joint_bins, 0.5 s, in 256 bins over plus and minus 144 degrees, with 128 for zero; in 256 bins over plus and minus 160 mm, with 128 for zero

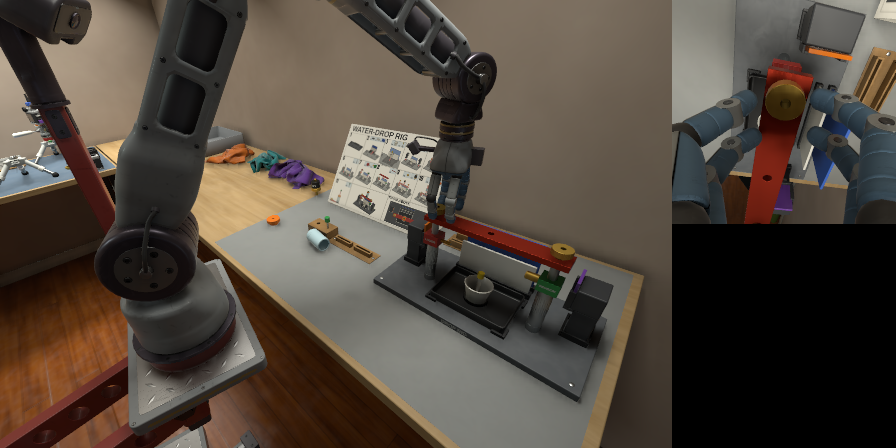R joints 12 24 101 0 55 -38, 832 -116 974, 1 -1 -100, 90 43 1, 42, tips 19 -29 146, 18 29 146, -18 29 147, -18 -29 146. Torso joints 353. Base. Camera 355 -488 1291, 42 75 -52, 85 -52 -6

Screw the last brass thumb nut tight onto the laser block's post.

126 129 127 128 128 72 86 128 128 128 128 128 128 128 128 128 128 128 128 128 128 128 128
